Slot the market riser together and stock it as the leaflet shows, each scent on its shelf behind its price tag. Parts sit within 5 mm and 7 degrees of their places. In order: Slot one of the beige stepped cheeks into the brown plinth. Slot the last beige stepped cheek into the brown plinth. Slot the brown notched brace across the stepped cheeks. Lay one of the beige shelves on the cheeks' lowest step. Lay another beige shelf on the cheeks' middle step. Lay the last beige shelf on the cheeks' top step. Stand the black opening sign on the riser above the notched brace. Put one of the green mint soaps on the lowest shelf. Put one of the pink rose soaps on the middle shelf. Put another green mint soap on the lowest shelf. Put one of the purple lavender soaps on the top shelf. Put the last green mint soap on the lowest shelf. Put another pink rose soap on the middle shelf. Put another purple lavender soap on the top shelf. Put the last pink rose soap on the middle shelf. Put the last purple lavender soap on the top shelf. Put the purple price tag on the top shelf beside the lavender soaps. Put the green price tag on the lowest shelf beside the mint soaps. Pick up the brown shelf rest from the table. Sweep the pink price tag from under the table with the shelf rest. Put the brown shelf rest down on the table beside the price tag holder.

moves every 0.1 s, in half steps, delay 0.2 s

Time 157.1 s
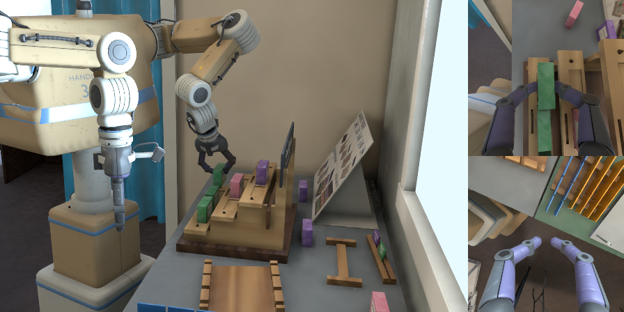C517 R455600465501600495523495403015t500484646i500515647e409518446 L497624602520585548598488481020t500518645i500482646e509521590

L498506502
hold
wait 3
L500498504
L502500506
hold
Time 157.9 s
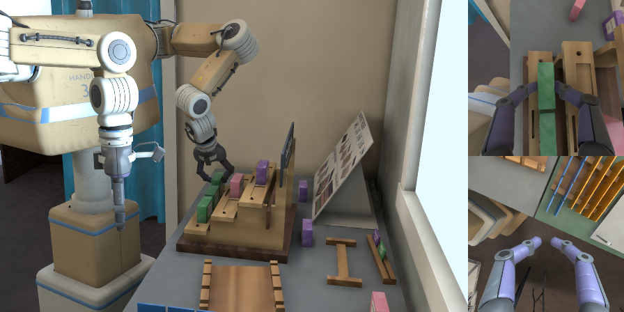C517 R455600466501600495523495403015t500484646i500515647e409518446 L496629602520586547598488482020t500518645i500482646e508527588

hold
L500502502500500502500
L500506502502498502500
L498508502
L498506502
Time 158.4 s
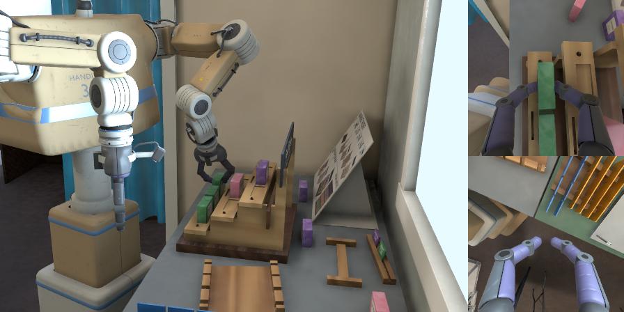C517 R455600466501600495523495403015t500484646i500515647e409518446 L497630602519586547598489481020t500518645i500482646e508528589

L500504502
L500504502
L498504502
L498502504
L500500504
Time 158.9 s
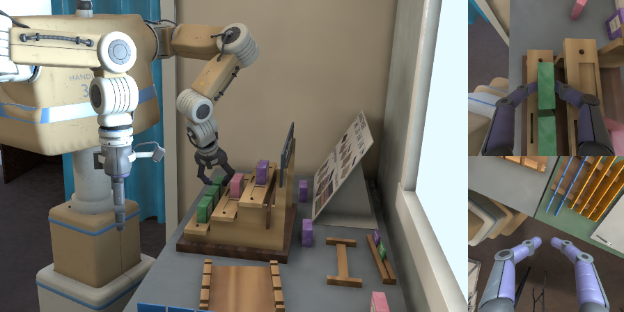C517 R455600466501600495523495403015t500484646i500515647e409518446 L497632602518586548598489482020t500518645i500482646e508530588

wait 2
Lt500487495i500521492
Lt500495499i500507498
L498498502t500501500i500499500
Lt500503500i500497500
L500496504t500504500i500496500
L500494504
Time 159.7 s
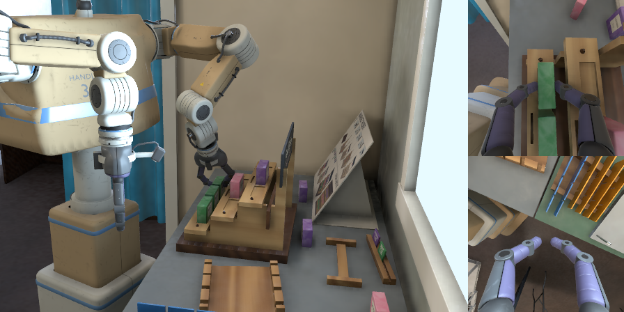C517 R455600466501600495523495403015t500484646i500515647e409518446 L496633602518586548598489482023t500520646i500480646e508530588

L498480502t500502500
L500462504t500502500i500498500
L507440512498502502500t500502500i500498500
L517430527496506506500t500502500
L539452556489512511500
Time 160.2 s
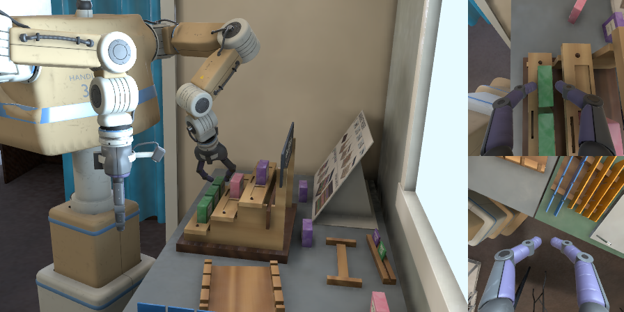C517 R455600466501600495523495403015t500484646i500515647e409518446 L497627602518586548598489482031t500524646i500476646e509527589

L559482583485518517500
L567504598481520519500e552490679
L567514600479522517500i500499500e534516710
L567516598479524515500e502534720
L567516598479524515500e466548722
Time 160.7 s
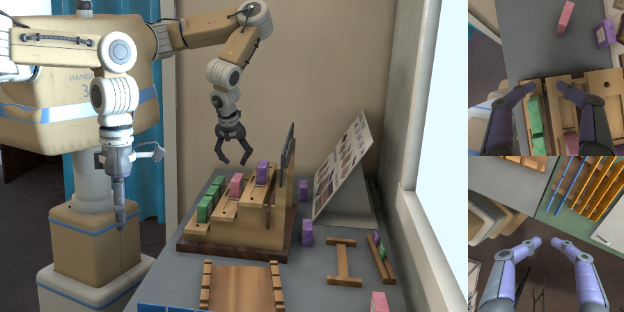C517 R455600466501600495523495403015t500484646i500515647e409518446 L510620620512593534595499469034t500525646i500475646e520515620

L567516598479524513500e435558701
L567516598479524511500e423558652
L567518596479524509500e428548610
Re504498502 L565524594479524509500e442540571
L552540575484520505500e472528529
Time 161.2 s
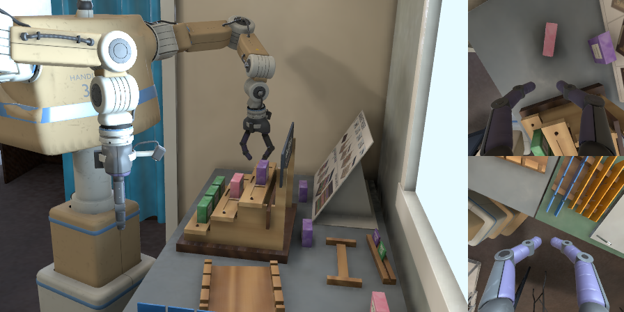C517 R455600466501600495523495403015t500484646i500515647e409518446 L529626646503599512585503448035t500526646i500474646e509527675

L539556554488514501500e496524502
L522552529494508500500
L507542510
L500522500498502498500
hold
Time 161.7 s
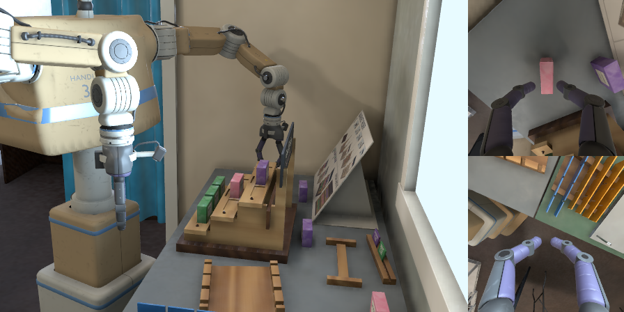C517 R455600466501600495523495403015t500484646i500515647e409518446 L539638661499600500578501437035t500526646i500474646e502535684

hold
hold
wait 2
L496496498
L496496496
hold
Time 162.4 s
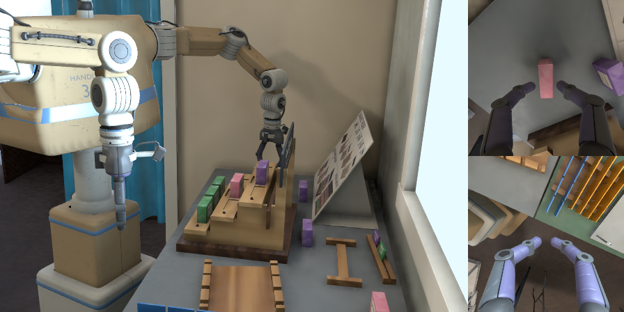C517 R455600466501600495523495403015t500484646i500515647e409517446 L540641661500600500577500436035t500526646i500474646e503536683

hold
hold
L496514498t500496500i500504500
L494530498
L496526498i500504500
L496516498t500496500i500504500
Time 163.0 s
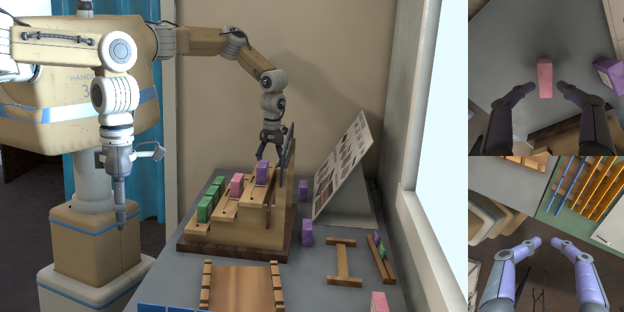C517 R455600466501600495523495403015t500484646i500515647e409517446 L539642661500600500577500436034t500525646i500475646e503537682

L496506500t500496500i500504500
Li500504500
Lt500501500i500501500
Lt500493498i500510497
Lt500486494i500521491
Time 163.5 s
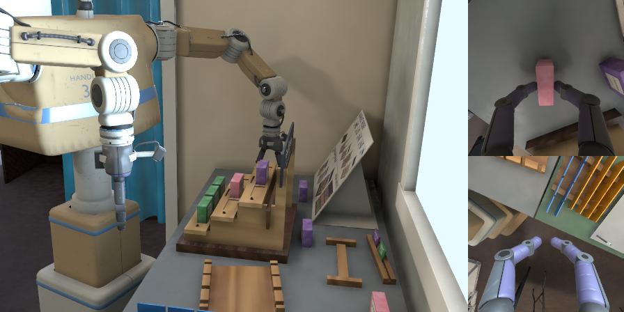C517 R455600466501600495523495403015t500484646i500515647e409517446 L539647660500600500577500436024t500520646i500480646e505538681

L498494500t500480492i500527488
L498476498t500482492i500526488
L496454496t500482493i500527488
L490426491502498500500
L483406479502494500500
L465410450500488500500t500482492
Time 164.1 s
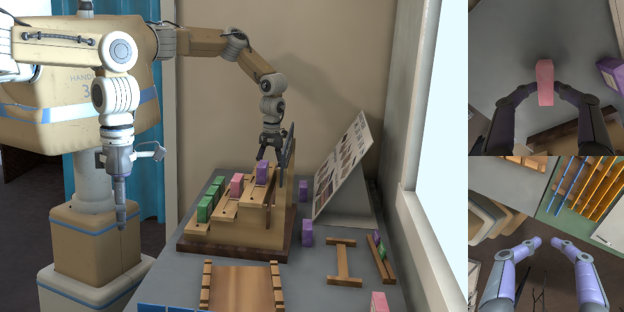C517 R455600466501600495523495403015t500484646i500515647e409517446 L539642660500600500577500436020t500518645i500482646e503537683

L446428423500482502500
L439440408500478502500
L439450402500476502500
L444456397500474502500e549474445
L446462389500474504500e562460421
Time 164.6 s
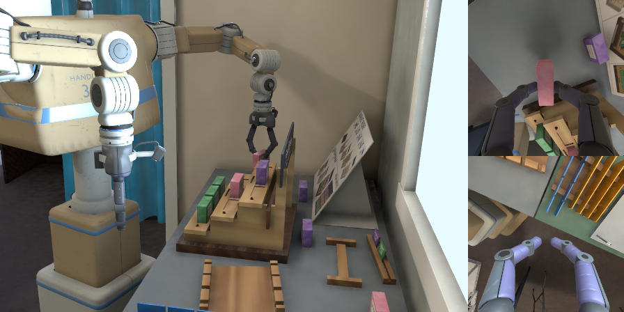C517 R455600466501600495523495403015t500484646i500515647e409517446 L529622645501600500585499447020t500518645i500482646e501532685

L452470385500474504500e565456403
L458478384500472502500e561456383
L470488388500474502500e549470381
L480498397498476502500e534486386
L488516429498484502500
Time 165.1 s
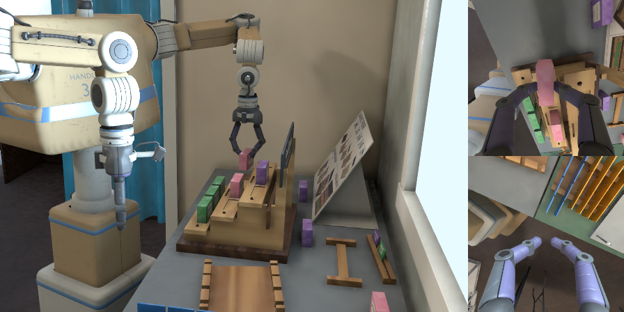C517 R455600466501600495523495403015t500484646i500515647e409517446 L517613615501600500595499469020t500518645i500482646e516523663

L494526466498492500500
L497518490
L496506500
hold
hold
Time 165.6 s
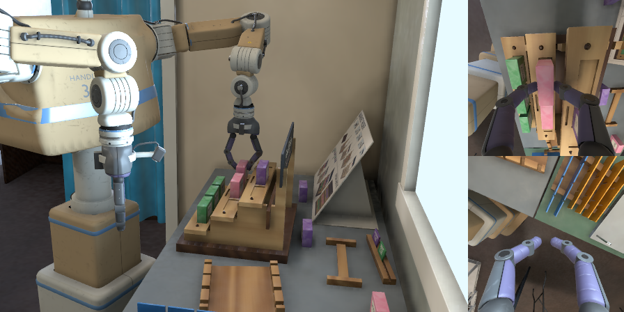C517 R455600466501600495523495403015t500484646i500515647e409517446 L514617599500600500598500482020t500518645i500482646e521523645

hold
hold
L498496502
L498496504
hold
L498498502
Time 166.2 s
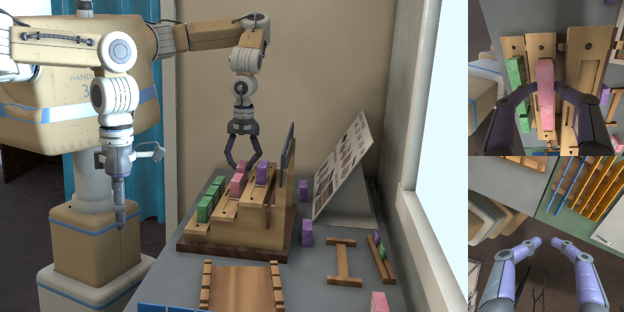C517 R455600466501600495523495403015t500484646i500515647e409517446 L514617599500600500598500482020t500518645i500482646e521523646

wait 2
L498502500
L498506498
L498506500
L498504500
L498504502500500500500
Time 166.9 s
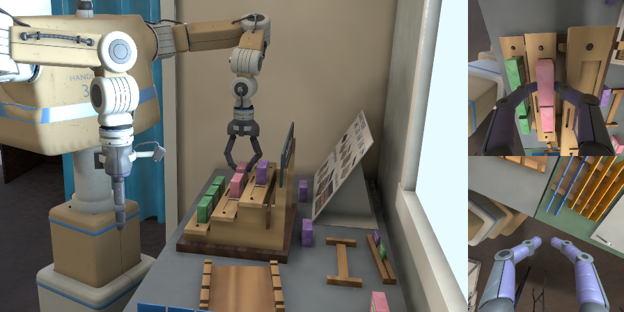C517 R455600466501600495523495403015t500484646i500515647e409517446 L514619599500600500598500482020t500518645i500482646e522524646

L498504502
L498502500
L498500500
hold
hold
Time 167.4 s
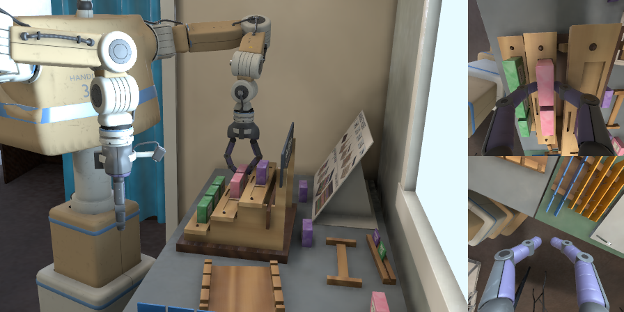C517 R455600466501600495523495403015t500484646i500515647e409517446 L514620599500600500598500482020t500518645i500482646e522525645

Lt500491497i500514495
Lt500499500i500501500
Lt500502500i500498500
Lt500504500i500496500
L498498500t500504500i500496500
L498492500
L498478502t500503500
L498460502t500503500
L498434500
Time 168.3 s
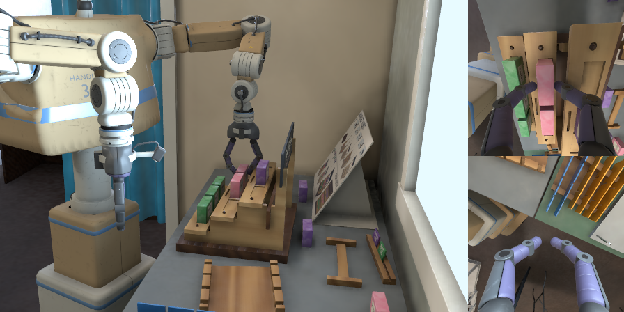C517 R455600466501600495523495403015t500484646i500515647e409517446 L514620599500600500598500482029t500522645i500477646e522525645

L500424508t500502500i500499500e485440509
L514456545502498500500e482458543
L531500584i500499500
L549526595500496502500
L563538592
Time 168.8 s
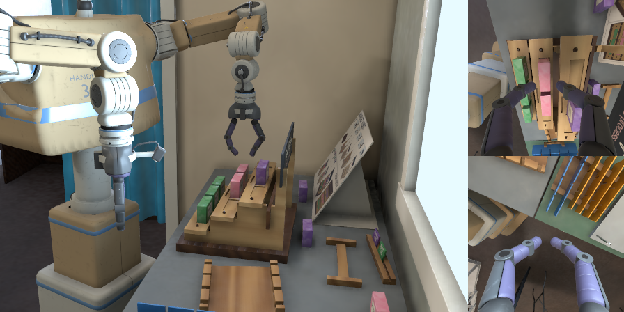C517 R455600466501600495523495403015t500484646i500515647e409517446 L516607603501600500598499482033t500525645i500476646e519515651

L576542580500496498500
L584544569502496498500
L587546557502496498500
L593548551500496498500
L596546543500496496500
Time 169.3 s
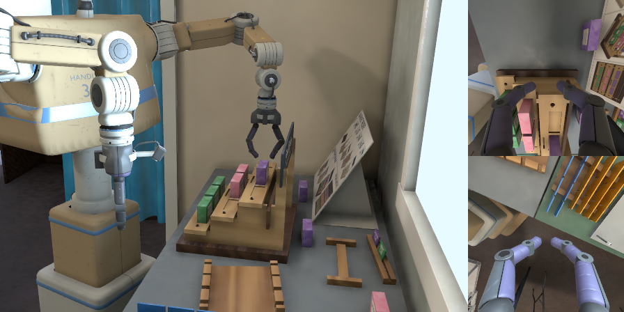C517 R455600466501600495523495403015t500484646i500515647e409517446 L534617626499600500599501485034t500526645i500475646e513524669

Re506500502 L598548535502496496500e527540447
L587550525
L569554518500498496500
L542548506
L516542501
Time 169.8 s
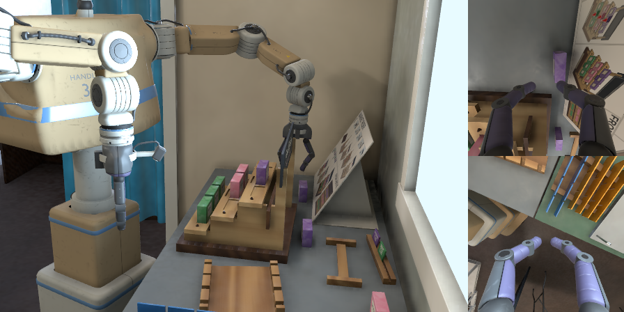C517 R455600466501600495523495403015t500484646i500515647e409517446 L560631638498600500599502489034t500526645i500475646e518533658

L502524496
hold
hold
hold
hold
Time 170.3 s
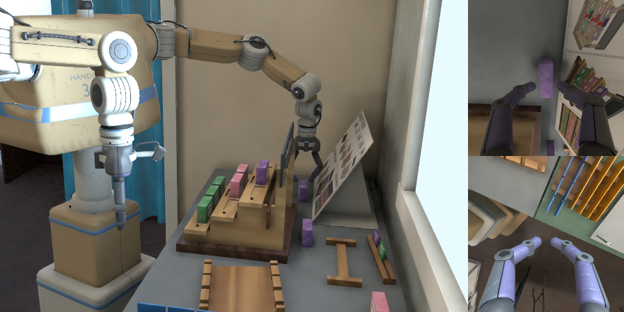C517 R455600466501600495523495403015t500484646i500515647e409517446 L566641639500600500599500490034t500526645i500475646e520540651

hold
hold
L496496498
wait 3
L496512500t500496500i500504500
L496528500
L494528500i500504500
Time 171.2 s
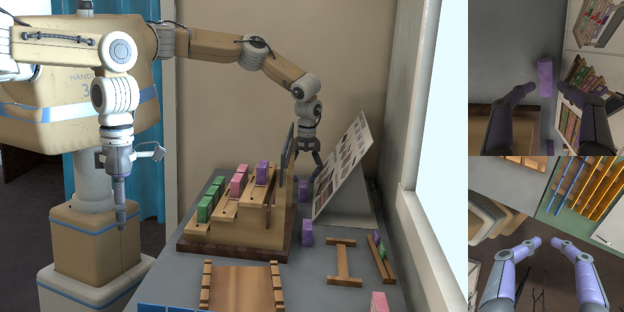C517 R455600466501600495523495403015t500484646i500515647e409517446 L566641638500600500599500490034t500526645i500475646e520540651

L496516500t500497500i500504500
L496506500t500497501i500504501
Lt500497501i500504501
Lt500501500i500501500
Lt500493497i500511495
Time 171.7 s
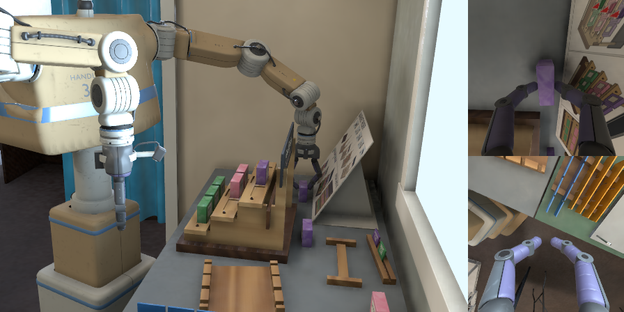C517 R455600466501600495523495403015t500484646i500515647e409517446 L566647638500600500599500489024t500521646i500480647e520545648

Lt500486494i500521490
L496494500t500480492i500527487
L496476500
L494452500t500481492i500526488
L482428501
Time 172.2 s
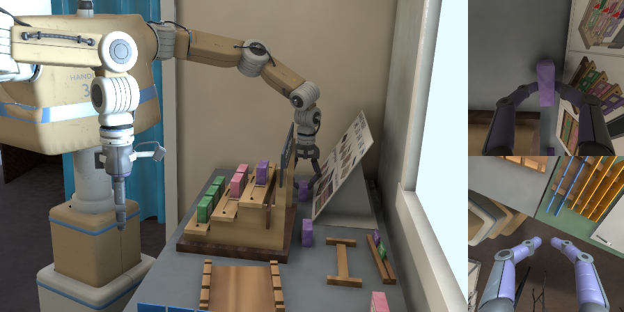C517 R455600466501600495523495403015t500484646i500515647e409517446 L566646638500600500599500489020t500519645i500483646e520545649

L464410502
L440404499
L418406493500502502500
L413408481500504502500
L418412467500504504500e480464529
